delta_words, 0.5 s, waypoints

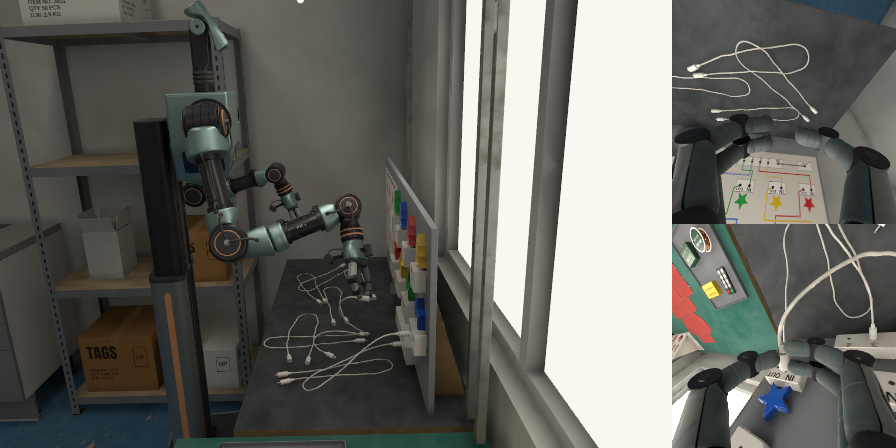R 46 511 1127, 10 85 -51, 32 46 83, 5, tips 0 -13 130, 12 8 131, -12 11 131. L -149 520 1829, 37 93 5, -12 0 99, 21, tips 0 20 129, 12 -19 131, -12 -19 131. Base. Camera 740, -1 27 96, 100 3 0

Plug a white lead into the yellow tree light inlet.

R right 39 up 74 near 76 tipnear 8 ccw 18 tipleft 1 close 5t500515490i500489494m500487493 L right 0 open 1t500500500i500499500m500499500 B500500500
